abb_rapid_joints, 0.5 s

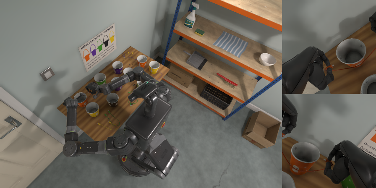R joints 73 21 -85 94 15 -65 87, 593 19 934, 37 20 -91, 92 3 38, 0, tips 18 36 107, 19 54 108, 6 45 63, -10 43 56, -22 42 51. L joints 69 40 -65 90 50 -70 46, 595 188 931, -1 -8 -100, -100 5 1, 0, tips 18 -36 106, 19 -54 108, 6 -45 63, -10 -43 56, -22 -42 51. Torso joints 300. Base. Camera -151 387 2143, 27 -45 -85, -80 -60 7
T_ROB_R: MoveAbsJ [72.9,20.9,-84.9,94.4,15.1,-64.8,86.6], vmax, fine, tool0;
T_ROB_R: g_MoveTo 0.0;
T_ROB_R: Set_thumb [17.8,35.5,106.5];
T_ROB_R: Set_index [19.0,53.6,108.0];
T_ROB_R: Set_middle [6.3,44.6,63.1];
T_ROB_R: Set_ring [-10.2,42.8,55.7];
T_ROB_R: Set_little [-21.8,42.0,50.8];
T_ROB_L: MoveAbsJ [68.8,39.8,-64.9,89.8,49.9,-69.5,45.8], vmax, fine, tool0;
T_ROB_L: g_MoveTo 0.0;
T_ROB_L: Set_thumb [17.7,-36.1,105.7];
T_ROB_L: Set_index [19.1,-54.3,108.0];
T_ROB_L: Set_middle [6.2,-45.4,63.0];
T_ROB_L: Set_ring [-10.3,-42.8,55.6];
T_ROB_L: Set_little [-22.1,-41.7,51.0];
Set_torso [300.2];
Set_base [0.0,0.0,0.0];

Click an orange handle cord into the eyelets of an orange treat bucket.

T_ROB_R: MoveAbsJ [69.6,15.7,-85.0,80.7,11.4,-58.2,87.2], vmax, fine, tool0;
T_ROB_R: g_MoveTo 0.2;
T_ROB_R: Set_thumb [18.9,47.5,101.5];
T_ROB_R: Set_index [22.2,38.8,95.8];
T_ROB_R: Set_middle [6.3,44.4,63.2];
T_ROB_R: Set_ring [-10.6,42.3,56.2];
T_ROB_R: Set_little [-21.4,42.0,50.8];
T_ROB_L: MoveAbsJ [67.1,33.0,-66.1,77.2,45.9,-63.8,44.6], vmax, fine, tool0;
T_ROB_L: Set_thumb [18.7,-48.1,100.7];
T_ROB_L: Set_index [22.1,-39.3,97.0];
T_ROB_L: Set_middle [6.2,-45.4,62.9];
T_ROB_L: Set_ring [-10.6,-42.2,55.9];
T_ROB_L: Set_little [-21.4,-40.9,51.7];
Set_base [-0.2,-0.2,0.0];
